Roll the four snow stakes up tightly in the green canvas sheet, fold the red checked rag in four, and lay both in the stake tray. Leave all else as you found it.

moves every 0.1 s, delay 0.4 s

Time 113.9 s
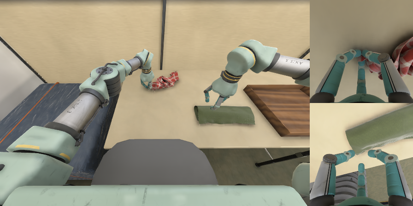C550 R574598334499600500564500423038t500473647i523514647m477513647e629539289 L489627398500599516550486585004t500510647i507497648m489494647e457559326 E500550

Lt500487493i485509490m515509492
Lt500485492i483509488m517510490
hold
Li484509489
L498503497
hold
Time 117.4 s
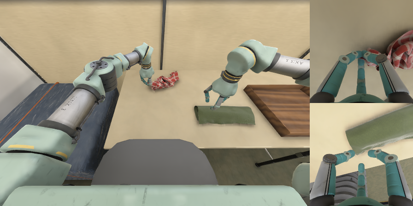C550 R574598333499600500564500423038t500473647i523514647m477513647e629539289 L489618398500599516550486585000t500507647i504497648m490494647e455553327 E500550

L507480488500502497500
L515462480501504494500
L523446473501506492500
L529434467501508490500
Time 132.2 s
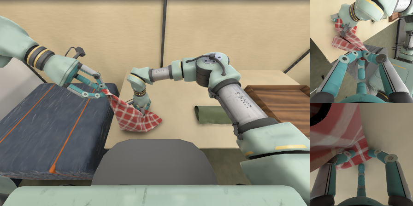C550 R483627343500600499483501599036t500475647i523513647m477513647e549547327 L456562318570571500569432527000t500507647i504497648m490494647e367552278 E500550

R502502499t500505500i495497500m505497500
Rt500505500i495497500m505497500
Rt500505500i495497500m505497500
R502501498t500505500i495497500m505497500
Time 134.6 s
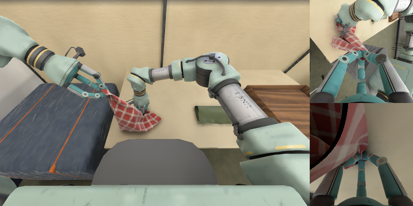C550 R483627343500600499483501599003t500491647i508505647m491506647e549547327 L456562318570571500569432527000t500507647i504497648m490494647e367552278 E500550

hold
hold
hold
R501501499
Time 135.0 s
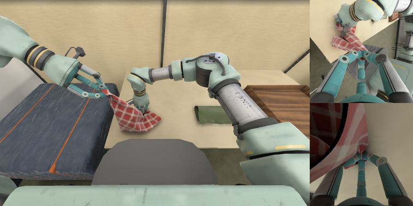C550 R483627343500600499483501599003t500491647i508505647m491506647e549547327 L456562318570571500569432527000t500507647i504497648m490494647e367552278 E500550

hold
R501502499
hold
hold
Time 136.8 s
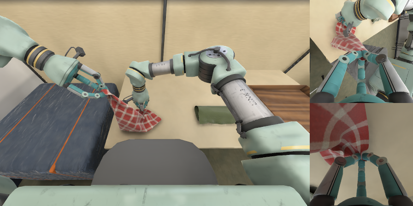C550 R483619343500600499483501599003t500491647i508505647m491506647e550542327 L456562318570571500569432527000t500507647i504497648m490494647e367552278 E500550

hold
hold
hold
hold
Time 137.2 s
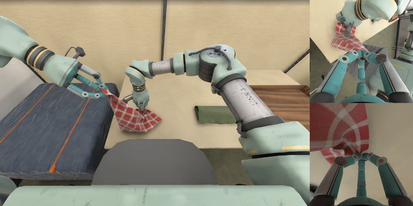C550 R483619343500600499483501599003t500491647i508505647m491506647e550541326 L456562318570571500569432527000t500507647i504497648m490494647e367552278 E500550

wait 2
R507496498500503501500 L499498499501501501500
R514492497499507502500 L496498500502503503500
R526485496498514505500 L490497500504505505500
R537479494496521507500 L485496501505508508500
R547471491495527509500 L480498503507510510500
R554464488494531510500 L477501505508511512500
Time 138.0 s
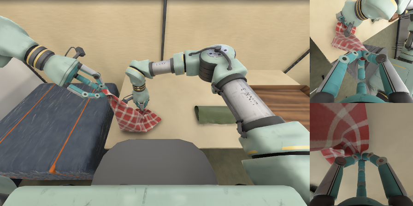C550 R484619343500600499484501599003t500491647i508505647m491506647e550541326 L456562318570571500569432526000t500507647i504497648m490494647e367552278 E500550

R556458485494533511500 L476506507508512513500
R555454483493533511500 L477510508507511513500
R551451481493532511500 L479515510507511513500
R548448480494531510500 L482518511507511513500
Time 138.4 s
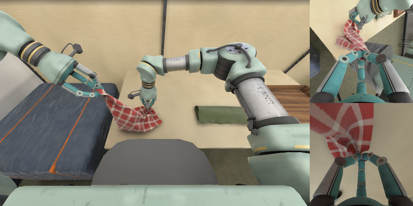C550 R494613341492600497504504600003t500491647i508505647m491506647e563540326 L451562319565576499575437517000t500507647i504497648m490494647e367550278 E500550

R544446479494531510500 L486521513508511513500
R540444478494531510500 L491521513508511512500i484510489
R535442479494530510500 L496517512507511512500
R532439479494527509500 L501508511506510511500
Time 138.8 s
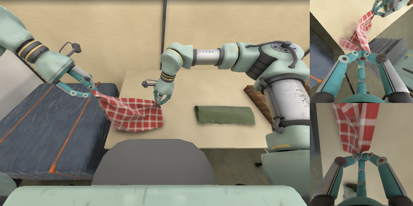C550 R509600337479598495536512592003t500491647i508505647m491506647e586537321 L443565321554584498584446503000t500507647i504497648m490494647e367548279 E500550

R529432483495521507500 L508485507505508508500
R528425486497514505500 L514461503504505506500
R525421489 L518441498
R523422491 L520431496
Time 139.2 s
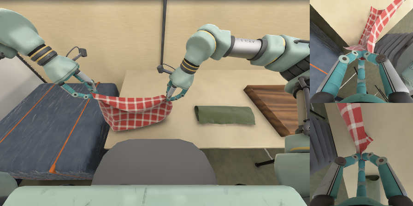C550 R520583331468595498561522576003t500491647i508505647m492506647e604533312 L440572326543590499590457490000t500507647i504497648m490494647e368547281 E500550

R518434493 L518437495
R514449495 L514450495
R508468496 L509469496
R504483498
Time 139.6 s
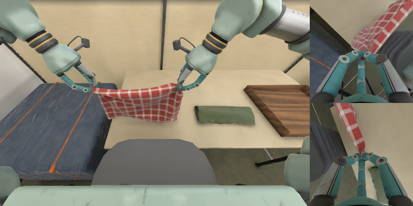C550 R529559327463593500571528565003t500491647i508505647m492506647e614522301 L444559327537593500591463483000t500507647i504497648m490494647e374538288 E500550

hold
hold
hold
hold
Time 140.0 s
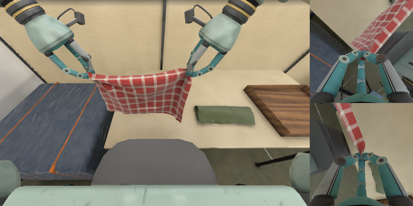C550 R532547326463593500571528565003t500491647i508505647m492506647e614517298 L447547326537593500592464483000t500507647i504497648m490494647e377532291 E500550

hold
hold
hold
hold
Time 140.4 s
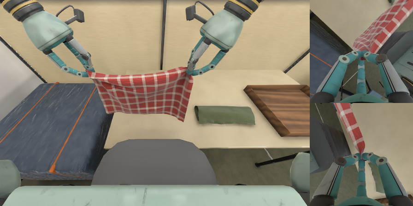C550 R532546326463593500571528565003t500491647i508505647m492506647e614516298 L447547326537593500592464483000t500507647i504497648m490494647e378531292 E500550

hold
hold
hold
hold
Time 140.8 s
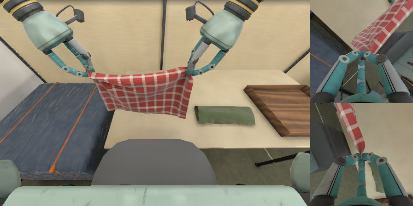C550 R532546326463593500571528565003t500491647i508505647m492506647e614516298 L447547326537593500592464483000t500507647i504497648m490494647e378531292 E500550

hold
hold
hold
hold
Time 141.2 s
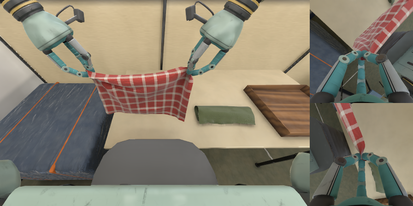C550 R532546326463593500571528565003t500491647i508505647m492506647e614516298 L447547326537593500592464483000t500507647i504497648m490494647e378531292 E500550

hold
hold
hold
hold
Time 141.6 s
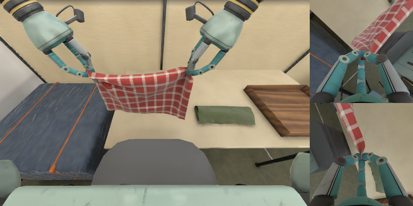C550 R532546326463593500571528565003t500491647i508505647m492506647e614516298 L447547326537593500592464483000t500507647i504497648m490494647e378531292 E500550

hold
hold
hold
hold
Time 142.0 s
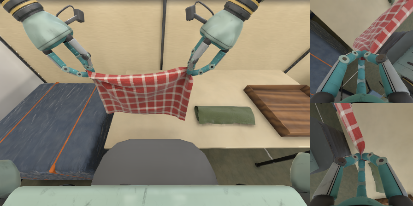C550 R532546326463593500571528565003t500491647i508505647m492506647e614516298 L447547326537593500592464483000t500507647i504497648m490494647e378531292 E500550

hold
hold
hold
hold
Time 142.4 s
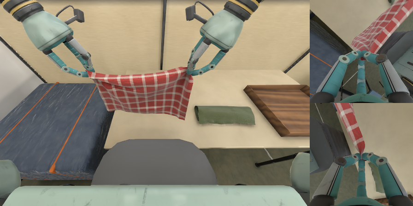C550 R532546326463593500571528565003t500491647i508505647m492506647e614516298 L447547326537593500592464483000t500507647i504497648m490494647e378531292 E500550

hold
hold
hold
hold
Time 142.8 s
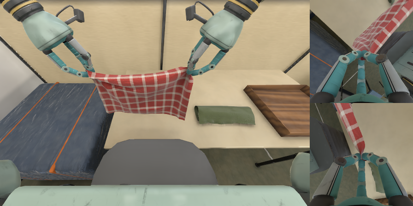C550 R532546326463593500571528565003t500491647i508505647m492506647e614516298 L447547326537593500592464483000t500507647i504497648m490494647e378531292 E500550

hold
hold
R500502493500503500500 L500502500500503500500
R498507485500506500500 L499506502500506500500
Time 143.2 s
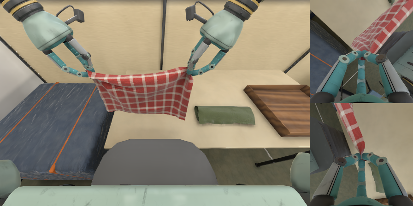C550 R532546326463593500571528565003t500491647i508505647m492506647e614516298 L447547326537593500592464483000t500507647i504497648m490494647e378531292 E500550

R495514472500511500500 L499514505500511500500
R493521460500516500500 L498521508500516500500
R491527450500519500500 L497527510500519500500
R491530448500521500500 L497530513500521500500
R494533457500520500500 L500533519501520500500
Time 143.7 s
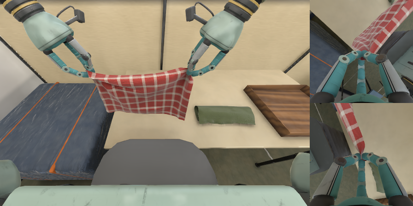C550 R532547325463593501572528563003t500491647i508505647m492506647e614516298 L447547326537593499591464481000t500507647i504497648m490494647e378531292 E500550

R498534474501517500500 L504534526502517499500
R505535499502512500500 L509535535503512499500
R511534522504507499500 L514534542505507499500
R516534538505503499500 L517534547506503499500
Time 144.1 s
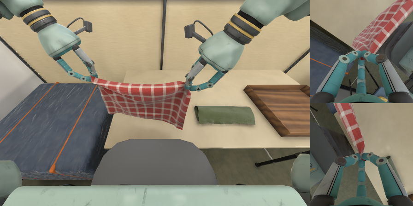C550 R530554313464593507582528550003t500491647i508505647m492506647e617518296 L446554329536593493587463466000t500507647i504497648m490494647e378534293 E500550

R519534546505501498500 L519534550506501498500
R520534549505501498500 L519534551506500498500
R520534550506500498500 L519534551506500498500
R520534551506500498500 L519534551506500498500
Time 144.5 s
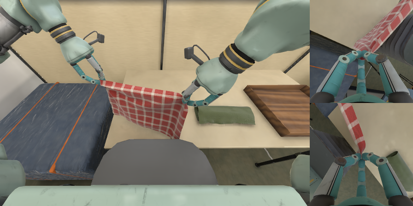C550 R530566311466593515589526538003t500491647i508505647m492506647e620524296 L449566340536593490580464452000t500507647i504497648m489494647e383539300 E500550

R520535551506500498500 L519534551506500498500
R521536553506500497500 L520536552506499498500
R521537553506501497500e500521505 L520537553506499498500
R520538553506501497500e497519507 L520538553506499498500
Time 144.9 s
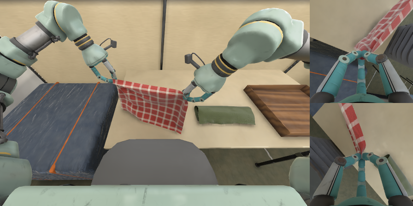C550 R535575323468593519589523538003t500491647i508505647m492506647e622530296 L453575353538592494579464450000t500508647i504497648m489494647e389543305 E500550

R519537551506500498500 L519537551506500498500
R519536550506500498500 L518536549506500499500
R518534547506500498500 L517534546506500499500
R515528539 L514528538505500499500
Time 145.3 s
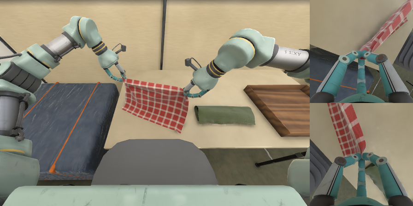C550 R541585339470592524590519539003t500491647i508505647m492506647e623537296 L459586369540592499578466448000t500508647i504497647m489494647e398548312 E500550

R512521529504500499500 L511521529504500499500
R507512517 L506513517
R503505508
hold
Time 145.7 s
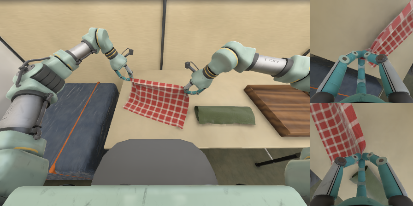C551 R547598357472591530590515540003t500491647i508505647m492506647e621543299 L466598386542591504578467446000t500508647i504497647m489494647e413553320 E500550

hold
hold
hold
R500499499
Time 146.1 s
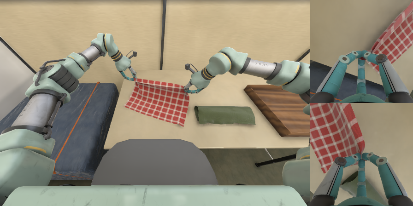C551 R550602362472591532590513541003t500491647i508505647m492506647e621545299 L468603392542590506577468445000t500508648i503497647m489494647e418555322 E500550

hold
R499499499 L499498498
L498498498
hold
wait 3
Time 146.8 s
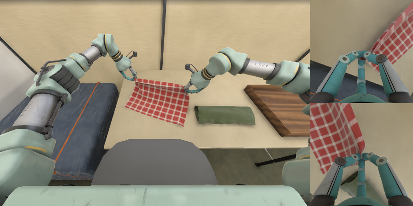C551 R550602363472590532590513541003t500491647i508505647m492506647e621546299 L468603393542590507577468445000t500508648i503497647m489494647e419555322 E500550

R500500500499500500500 L500507500
R500503503498500501500 L501517503
R502507507495500502500 L502531507
R503512511493500503500 L502542510
R505515514491500503500 L502546511
R505517516490500503500 L502544510t500487493
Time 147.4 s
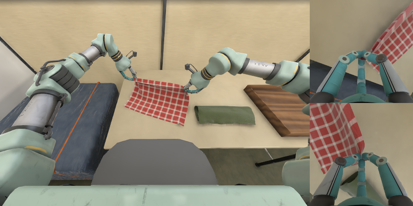C551 R550602363472591532590513541003t500491647i508505647m492506647e621546299 L467603393542590507577468445000t500508648i503497647m489494647e418555322 E500550

R505516515490500503500 L501533507t500495496i493504494m510506494
R505514514491500503500 L500519503t500510498i510495498m496497498
R504511510493501503500 Lt500519499i521488499m486491499
R502507507 Lt500521500i523486500m484490500
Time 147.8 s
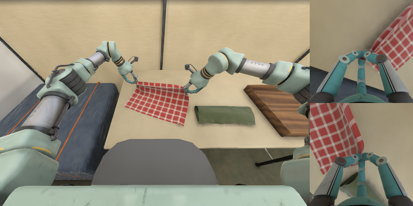C551 R551606366470592525590519540003t500491647i508505647m492506647e618548302 L468615396542590506577468445000t500508648i503498647m489494647e427561324 E500550

Li516491501
L500496497t500505500i506496501m495497501
L498489497
L497479497
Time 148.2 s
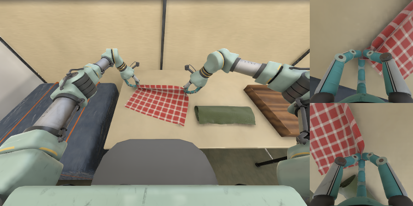C551 R552611370467593517589525537003t500491647i508505647m492506647e615550305 L468622398542590507577468445024t500522646i516491646m482490646e431563324 E500550

L495468496500498500500
L496462493499496500500
L503465486498489500500
L512473479496482501500
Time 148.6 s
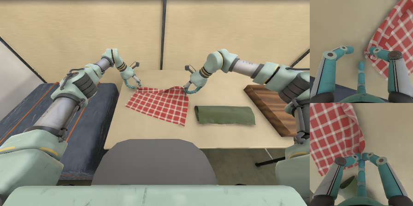C551 R552612371466593516589526537003t500491647i508505647m492506647e615551305 L468621398542590507577468445045t500531647i526485647m474485647e430562324 E500550

L521485472494475501500e470509489
L528493467493469501500
L532498464492466501500
L533499464492464501500
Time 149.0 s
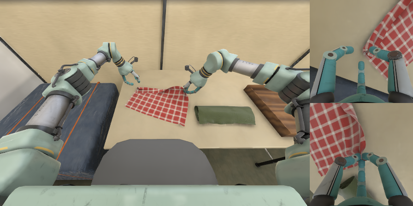C551 R552612371466593516589526537003t500491647i508505647m492506647e615551305 L467612397542591508579468448044t500530647i526485647m474485647e426558324 E500550

L534500463492464501500
L534500464491463501500
L534500463491463501500
L535501464491463501500
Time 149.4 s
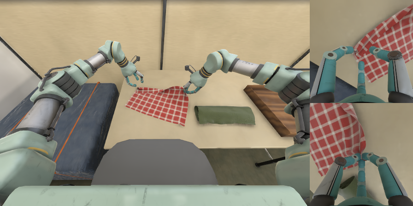C551 R552612371466593516589526537003t500491647i508505647m492506647e615551305 L474609389537592513591467474044t500530647i526485647m474485647e417561321 E500550

R500498499 L534501464491463501500
L534501464491463501500
L534500464491463501500
L534500464492464502500
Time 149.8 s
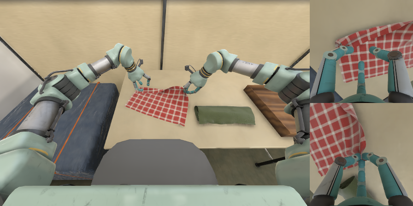C551 R552612371466593516589526537003t500491647i508505647m492506647e615551305 L484610379530594518594468511044t500530647i526485647m474485647e416564320 E500550

L534500464492464502500e536506508
L534500464492464502500e537501508
L534501465491463501500e536498507
L534501465491463501500e537492507
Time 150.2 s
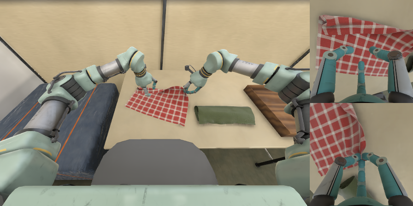C551 R552612371466593516589526537003t500491647i508505647m492506647e615551305 L494610369522596519583471548044t500530647i526485647m474485647e421565322 E500550

L535501464491462501500e539492506
L535501463491462502500e543493505
L535500463491462502500e542495503
L534500464491462502500e543495502
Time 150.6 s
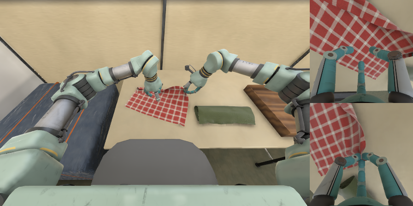C551 R552612371466593516589526537003t500491647i508505647m492506647e614551305 L505611357512598517557479580044t500530647i526485647m474485647e434564325 E500550

L534500464491463502500
L533501465492464501500
L533502464492466501500e539503497
L534504464493469501500
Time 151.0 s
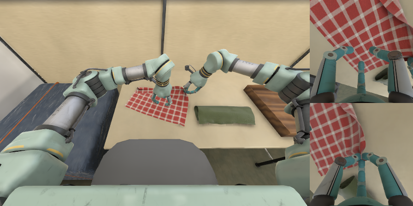C551 R552612371466593516589526537003t500491647i508505647m492506647e614551305 L514612348506599512527487595044t500530647i526485647m474485647e443563326 E500550

L535506462495477501500
L535509462496485501500e537505493
L530509467498492500500e531503494
L524508474e524501495
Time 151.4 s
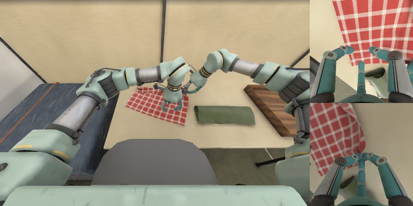C551 R552612371466593516589526537003t500491647i508505647m492506647e614551305 L526612336501600504486497599044t500530647i526485647m474485647e457562325 E500550

L514505483e515504496
hold
hold
hold
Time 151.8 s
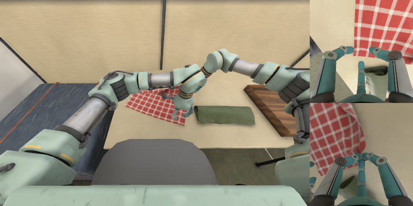C550 R552612371466593516589526537003t500491647i508505647m492506647e614551305 L535615327500600500470500595044t500530647i526485647m474485647e465564324 E500550

L500499498500500500500
L500498499
hold
hold
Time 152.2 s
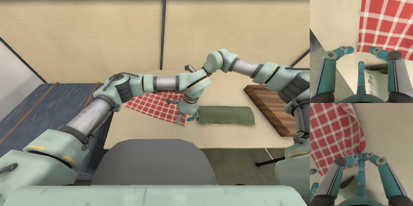C550 R552612371466593516589526537003t500491647i508505647m492506647e614551306 L538616323500600499469500595044t500530647i526485647m474485647e469565323 E500550

hold
hold
L498499499
R498498499 L498499500
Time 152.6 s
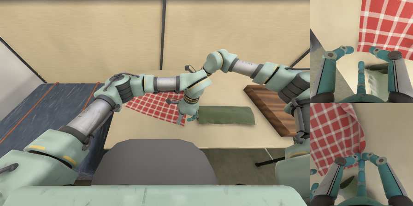C550 R552612371466593516589526537003t500491647i508505647m492506647e614551306 L539616323500600499469501595044t500530647i526485647m474485647e469565323 E500550

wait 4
L499501499
L499504498
L500510498
L500515498
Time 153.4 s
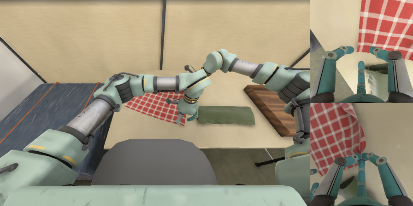C550 R552612371466593516589526537003t500491647i508505647m492506647e614551306 L538616323500600499469501595044t500530647i526485647m474485647e469565323 E500550

L501519498
L501521499
L500518499
L500514499
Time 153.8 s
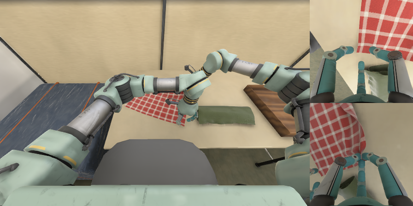C550 R552612371466593516589526537003t500491647i508505647m492506647e614551306 L539619323500600499469501595044t500530647i526485647m474485647e469566323 E500550

hold
hold
hold
hold
